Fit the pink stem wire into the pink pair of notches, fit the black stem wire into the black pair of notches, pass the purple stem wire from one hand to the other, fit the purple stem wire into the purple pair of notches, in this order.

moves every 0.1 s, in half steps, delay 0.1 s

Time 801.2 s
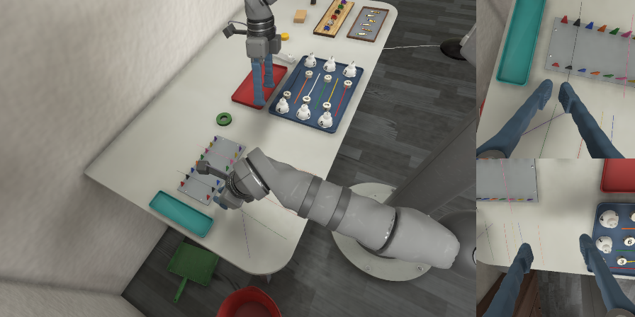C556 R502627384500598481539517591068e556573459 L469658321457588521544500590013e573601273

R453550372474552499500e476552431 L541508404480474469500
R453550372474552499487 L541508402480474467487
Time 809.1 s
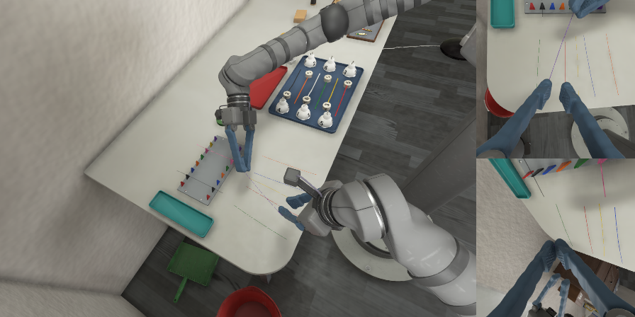C556 R485647337501560420556566550000e556606433 L512643308461585537569500573014e601609234

R505496510492488504500
hold
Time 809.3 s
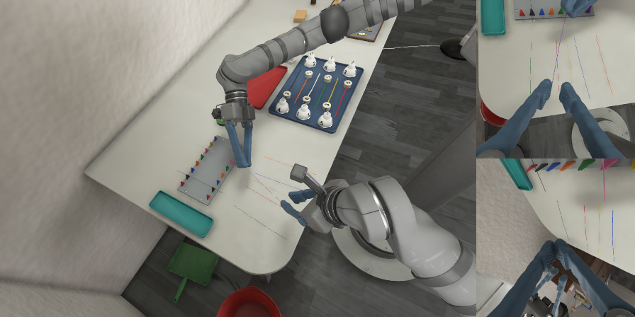C556 R486646339505556418550570551000e556607432 L513644311460582541572500570014e603611235

R502500500
hold
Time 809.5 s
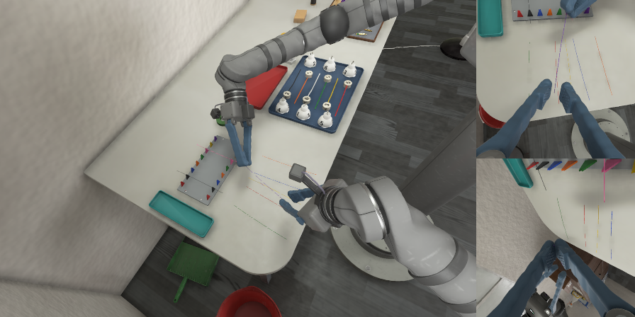C556 R486646339507555417548571551000e556607432 L513645311461582541572500569014e602611235

hold
L494512506
L489522513498498498500
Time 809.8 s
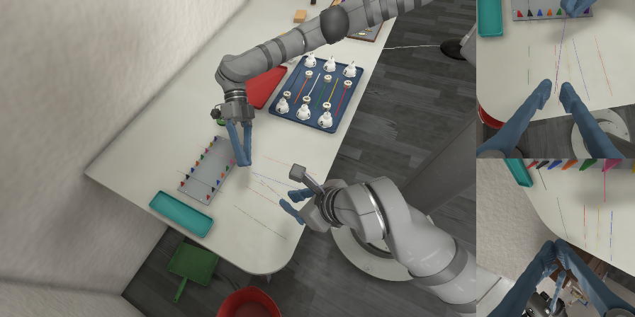C556 R486646339507555417548571551000e556607432 L513645311461582541572500569014e603611235

L487530517
L487526515
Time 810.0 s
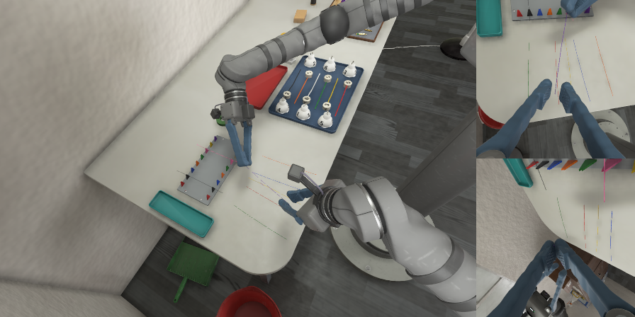C556 R486646339507555417548571551000e556607432 L512646312461582541572500569014e602612236

L492518508
hold
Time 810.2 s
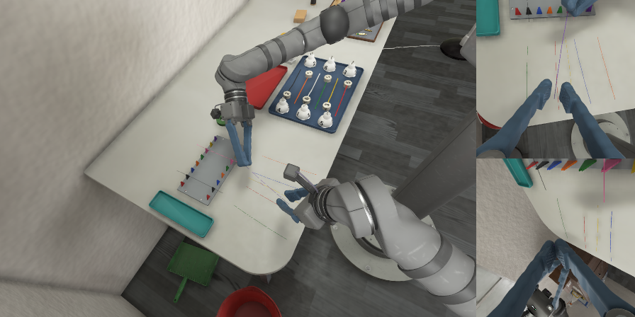C556 R486646339507555417548571551000e556607432 L511649314461583540572500570014e601613238

hold
L500500500500500500486
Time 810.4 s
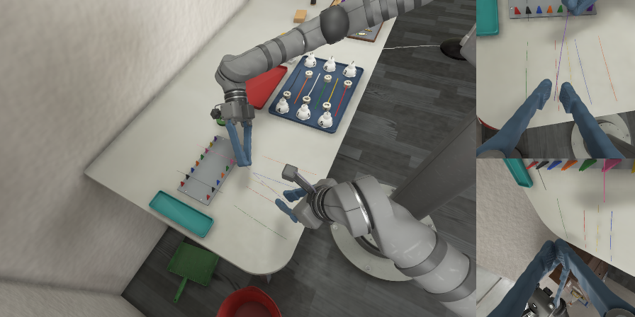C556 R486646339507555417548571551000e556607432 L510650314461583540572500570014e601613238

hold
L500500500
hold
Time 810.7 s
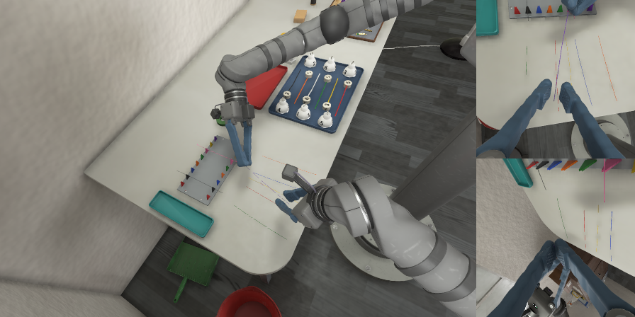C556 R486646339507555417548571551000e556607432 L510650314461583540572500570014e601613239

hold
hold
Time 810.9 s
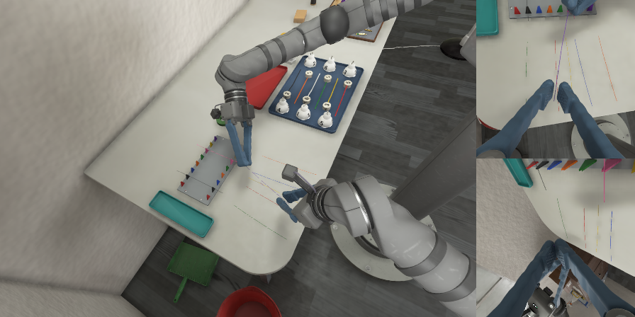C556 R486646339507555417548571551000e556607432 L510650314461583540572500570000e601613239

hold
hold
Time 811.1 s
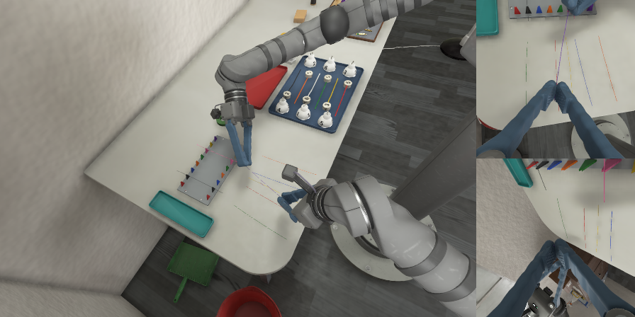C556 R486646339507555417548571551000e556607432 L510650314461583540571500570000e601613239

R500500500500500500511
hold
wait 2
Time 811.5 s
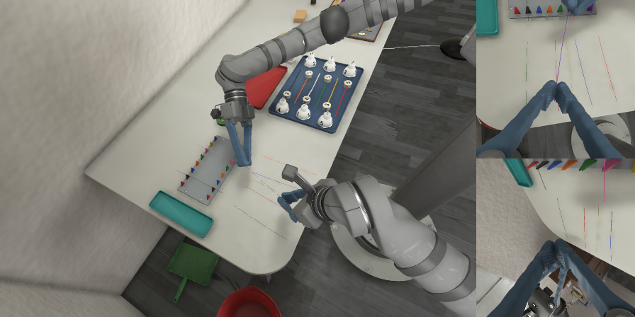C556 R486646339507555417548571551001e556607432 L510650314461583540571500570000e601613239

hold
hold
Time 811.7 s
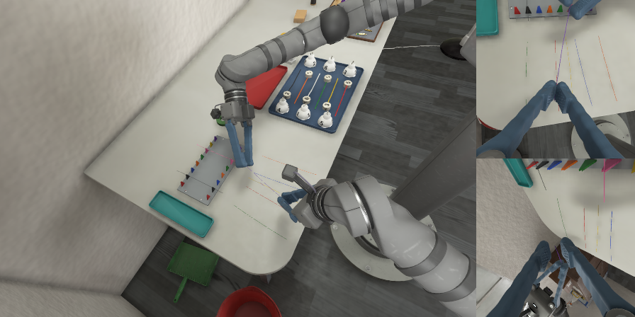C556 R486646339507555417548571551017e556607432 L510650314461583540572500570000e601613239

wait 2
R499492514
R498482530
R497466556
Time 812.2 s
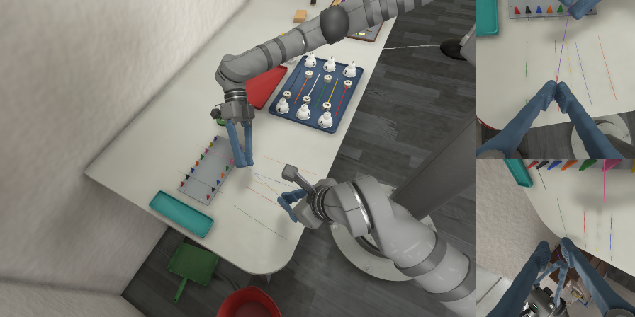C556 R486646340507555417548571551017e556607432 L510650314461583540571500570000e601613239

R498456578 L498500504500498500500
R503452598 L491502517498496500500
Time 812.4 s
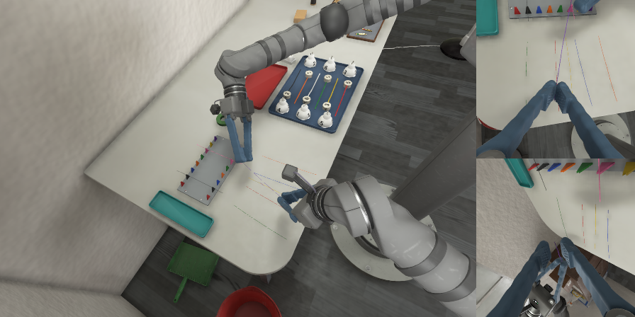C556 R486644344507555417549571551017e556606435 L510650314461583540572500570000e601613239

R508452612 L482504537498494500500
R512456620 L467508568498490498500
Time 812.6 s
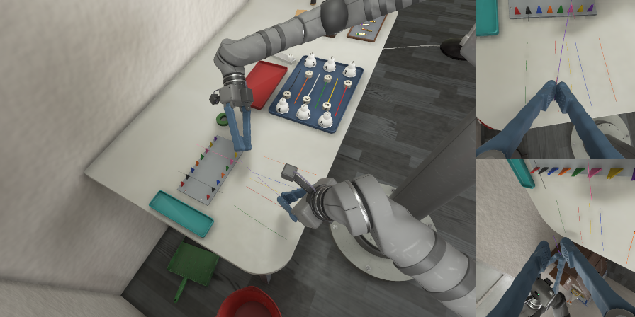C556 R486640351506555417548571551017e557605441 L510650315461583540571500570000e600614239

R514460621 L457512592498486498500
R514460621 L448514611496482496500e434514608
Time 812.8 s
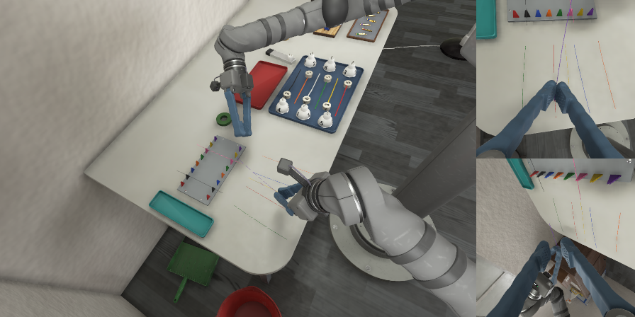C556 R487635364506555417548571551017e561602452 L507651321460583538569499573000e594615247

R514462621 L444516621496480496500e432510620
R514462619 L444516625496478498500
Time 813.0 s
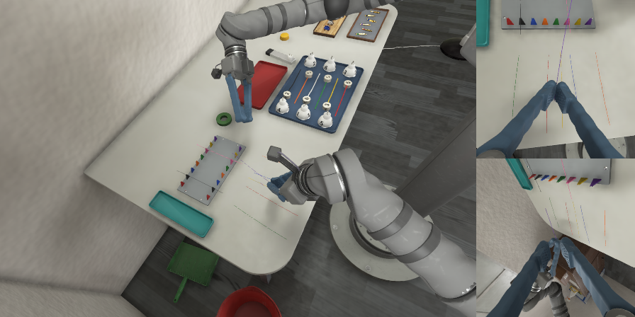C556 R488632371506555417549571551017e562601455 L503652328460584536566499575000e591615251

R514462615 L442516625496478498500
R513466601 L442516625496478498500
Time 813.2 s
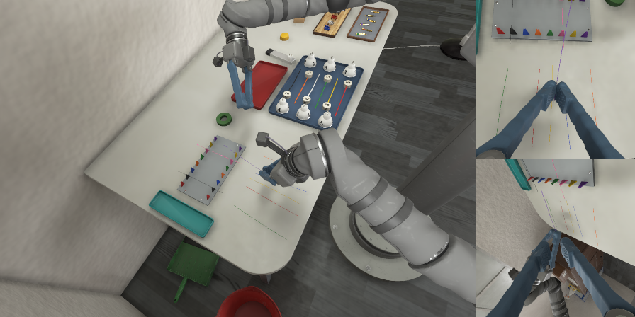C556 R489629382506555417549571551017e565599461 L499653339459585533561499579000e585615262

R510472586 L444514621498480498500
R507478564 L452518609498482498500
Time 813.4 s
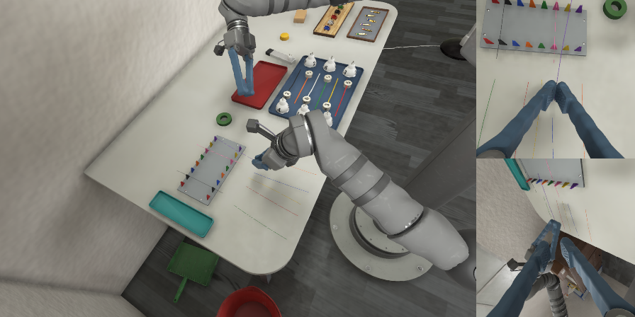C556 R490626391506555417548571551017e567597466 L494655349458586529556499583000e580614273

R506484546 L461520588498486500500
R503492526 L473528559498490500500
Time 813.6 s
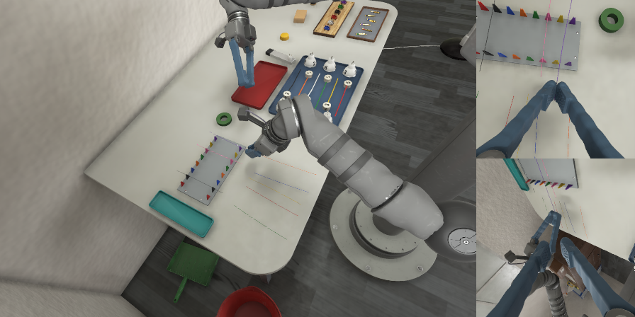C556 R491624397506555417548571551017e568595468 L489656359458587526552499586000e577612285

L482534537
L491538518500496500500
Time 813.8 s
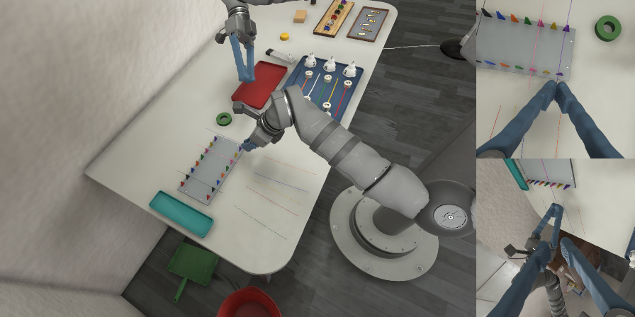C556 R491623400507555417548571551017e569594470 L486658365457587524549500587000e575610292

L496536508
L500524502
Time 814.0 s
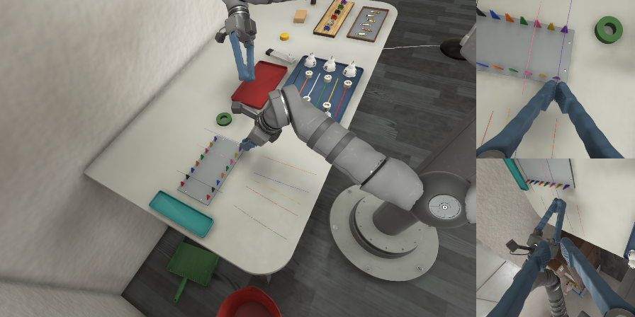C556 R491623400507555417548571551017e569594470 L485661367457587524548500588000e575611295

hold
L500504500
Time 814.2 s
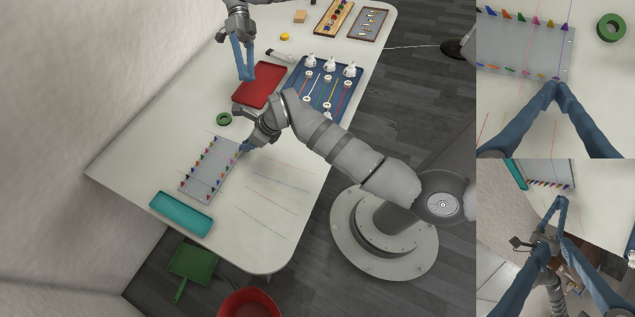C556 R491623400507555417548571551017e569594470 L485664367457587523547500588000e575611296

hold
hold
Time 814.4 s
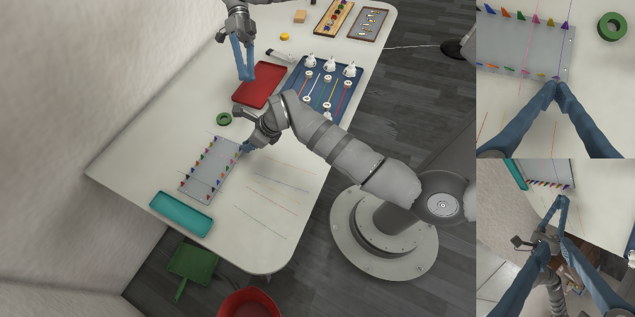C556 R491623400507555417548571551017e569594470 L485664367457587524547500588000e576612296

L500506500
L500510498
L500514498
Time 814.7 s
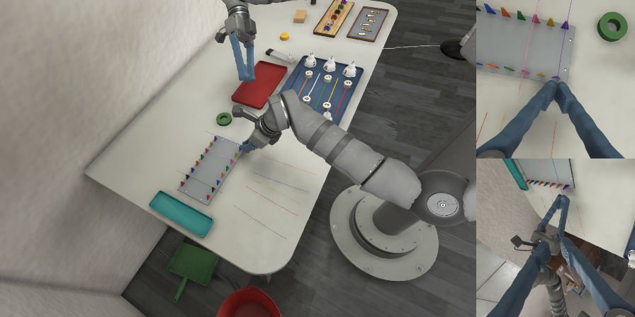C556 R491623400507555417548571551017e569594470 L485665367457587524547500588000e576612296

L500512498
L500508500
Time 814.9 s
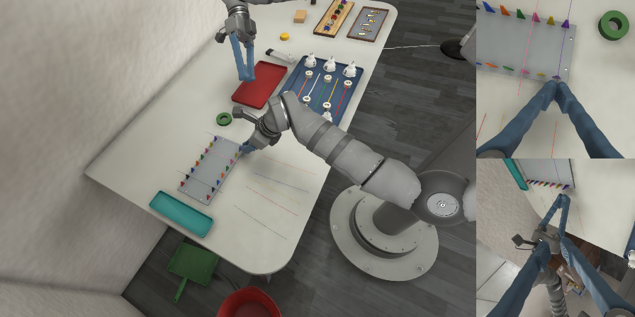C556 R491623400507555417548571551017e569594470 L485666367457587524547500588000e576612296

hold
hold
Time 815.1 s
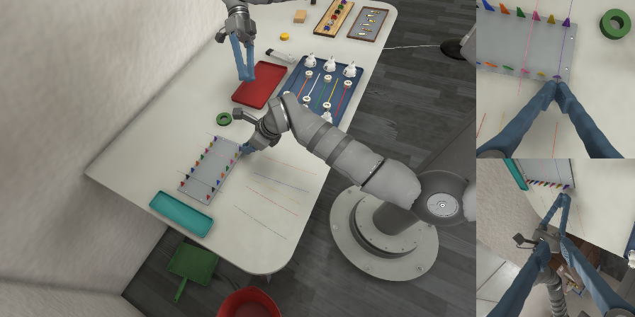C556 R491623400507555417548571551017e569594470 L485667367456587524547500588000e576612296

L500502500
hold
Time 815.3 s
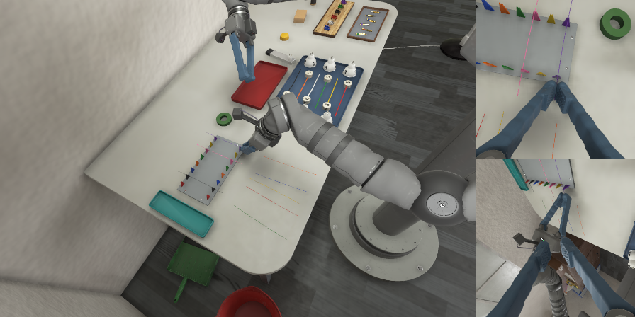C556 R491623400507555417548571551017e569594470 L485667367456587524547500588000e576612296

hold
hold
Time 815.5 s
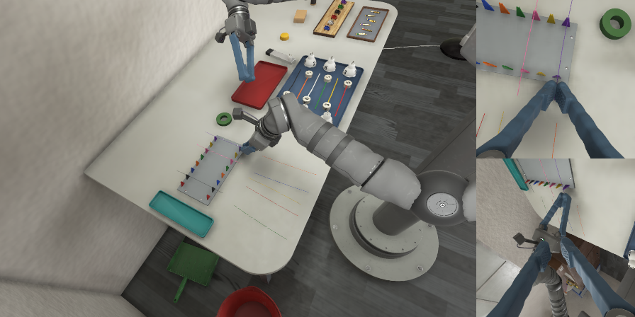C556 R491623400507555417548571551017e569594470 L485667367456587524547500588000e576612296

L500500500498498498500
hold
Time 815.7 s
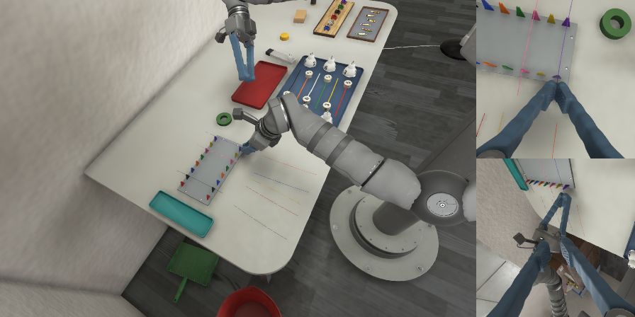C556 R491623400507555417548571551017e569594470 L485667367456587524547500588000e576612296

hold
hold
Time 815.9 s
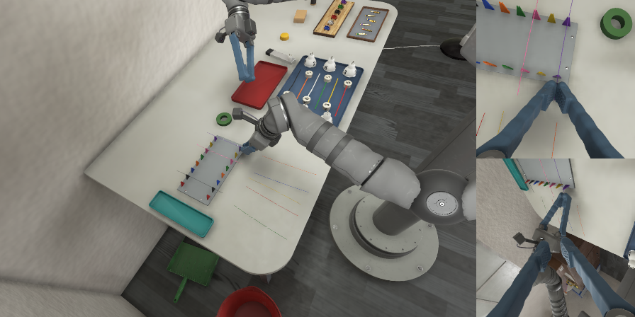C556 R491623400507555417548571551017e569594470 L485667367457587523547500588000e576612297

L500500500500500498500
hold
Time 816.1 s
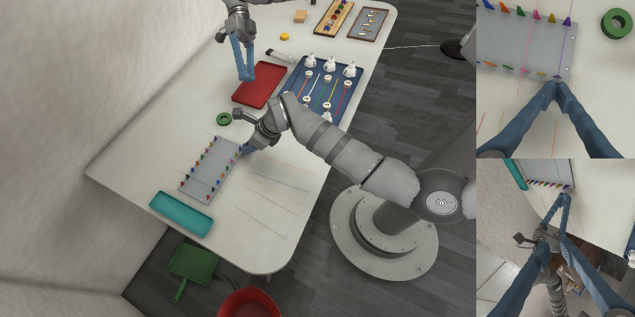C556 R491623400507555417548571551017e569594470 L485667367457587522547500588000e576612297

L500500500498500496500
hold
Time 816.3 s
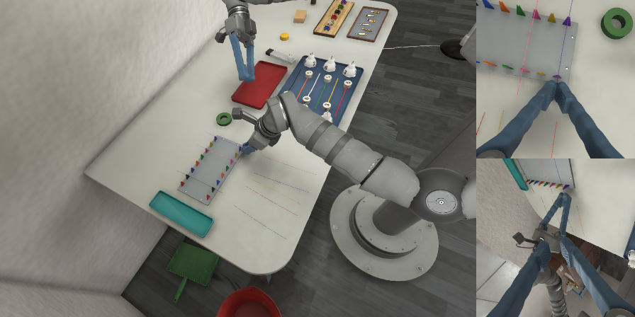C556 R491623400507555417548571551017e569594470 L485667367458588522547500588000e576611298

L500500500498500496500
L500500500498498496500
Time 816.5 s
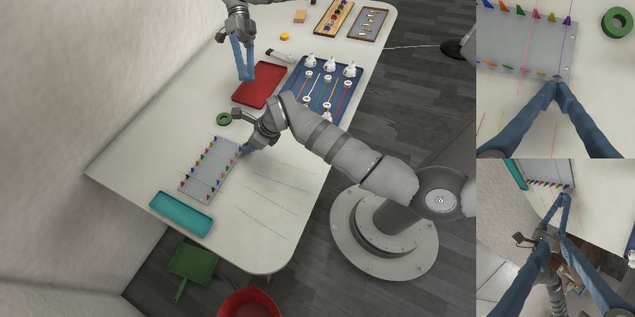C556 R491623400507555417548571551017e569594470 L485667367458588522547500588000e575611298

hold
hold
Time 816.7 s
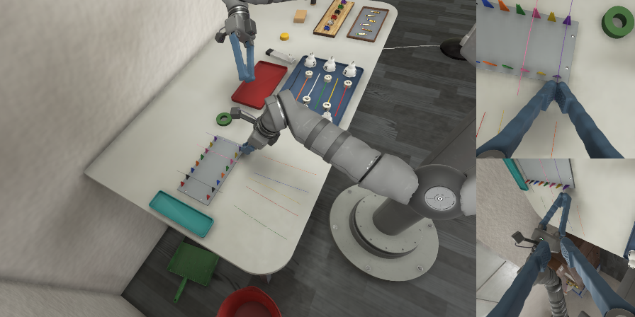C556 R491623400507555417548571551017e569594470 L485667367460589521546500589000e575610299

hold
L500500500500500500510
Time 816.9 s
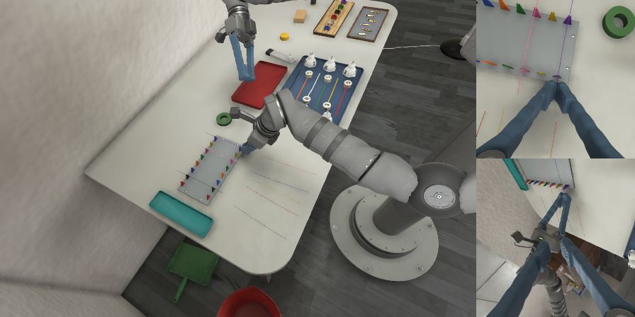C556 R491623400507555417548571551017e569594470 L485667367460589521546500589000e575610299

L500500500500502500504
L500498500
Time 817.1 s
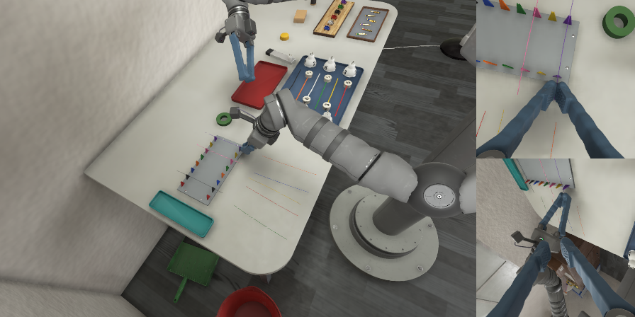C556 R491623400507555417548571551017e569594470 L485667367460589521546500589000e575610299

L500484500500500500500
L502468500500500500506
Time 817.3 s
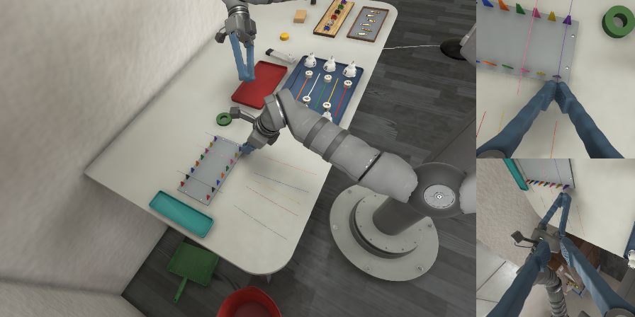C556 R491623400507555417548571551017e569594470 L485667367460589521547500588000e575610299

L506448500
L514436497500500500512
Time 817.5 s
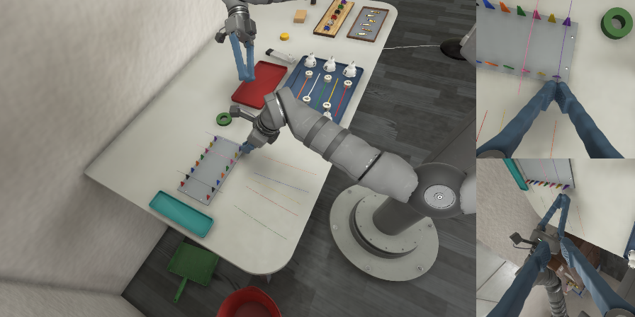C556 R491623400507555417548571551017e569594470 L485664367460589521546500589000e575610299

L530424496
L546418496500500500517
